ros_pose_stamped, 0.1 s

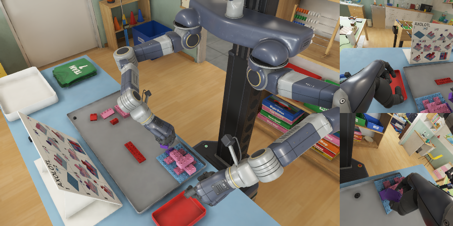R 431 49 865, -1 1 -100, -57 82 1, 15, tips 15 26 124, 15 67 125, 7 45 62, -10 42 56, -22 41 51. L 513 304 950, -4 -68 -73, -99 -5 10, 15, tips 17 -26 107, 17 -67 108, 6 -44 74, -10 -40 66, -22 -39 59. Base. Camera 831 625 1649, -45 -60 -67, -78 63 -4
right_pose: {position: {x: 0.4309, y: 0.0488, z: 0.8654}, orientation: {x: 0.297, y: -0.955, z: -0.006, w: 0.005}}
right_gripper: {position: 0.0146}
right_thumb: {thumb_x: 0.0151, thumb_y: 0.0263, thumb_z: 0.1240}
right_index: {index_x: 0.0147, index_y: 0.0671, index_z: 0.1250}
right_middle: {middle_x: 0.0068, middle_y: 0.0447, middle_z: 0.0623}
right_ring: {ring_x: -0.0097, ring_y: 0.0424, ring_z: 0.0562}
right_little: {little_x: -0.0218, little_y: 0.0414, little_z: 0.0512}
left_pose: {position: {x: 0.5128, y: 0.3041, z: 0.9497}, orientation: {x: 0.685, y: -0.629, z: 0.233, w: 0.284}}
left_gripper: {position: 0.0145}
left_thumb: {thumb_x: 0.0170, thumb_y: -0.0260, thumb_z: 0.1068}
left_index: {index_x: 0.0174, index_y: -0.0675, index_z: 0.1079}
left_middle: {middle_x: 0.0065, middle_y: -0.0435, middle_z: 0.0743}
left_ring: {ring_x: -0.0098, ring_y: -0.0400, ring_z: 0.0659}
left_little: {little_x: -0.0215, little_y: -0.0395, little_z: 0.0593}
base: {forward: 0.0000, left: 0.0000, turn_left: 0.000}

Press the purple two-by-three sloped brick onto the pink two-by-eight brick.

right_pose: {position: {x: 0.4277, y: 0.0569, z: 0.8678}, orientation: {x: 0.371, y: -0.929, z: -0.005, w: 0.007}}
right_gripper: {position: 0.0000}
right_thumb: {thumb_x: 0.0162, thumb_y: 0.0457, thumb_z: 0.1181}
right_index: {index_x: 0.0179, index_y: 0.0492, index_z: 0.1191}
right_middle: {middle_x: 0.0068, middle_y: 0.0448, middle_z: 0.0622}
right_ring: {ring_x: -0.0098, ring_y: 0.0426, ring_z: 0.0559}
right_little: {little_x: -0.0212, little_y: 0.0407, little_z: 0.0510}
left_pose: {position: {x: 0.5129, y: 0.3041, z: 0.9496}, orientation: {x: 0.685, y: -0.629, z: 0.233, w: 0.284}}
left_gripper: {position: 0.0150}
left_thumb: {thumb_x: 0.0172, thumb_y: -0.0255, thumb_z: 0.1068}
left_index: {index_x: 0.0174, index_y: -0.0676, index_z: 0.1080}
left_middle: {middle_x: 0.0065, middle_y: -0.0439, middle_z: 0.0737}
left_ring: {ring_x: -0.0099, ring_y: -0.0401, ring_z: 0.0654}
left_little: {little_x: -0.0213, little_y: -0.0395, little_z: 0.0590}
base: {forward: 0.0001, left: -0.0001, turn_left: 0.000}
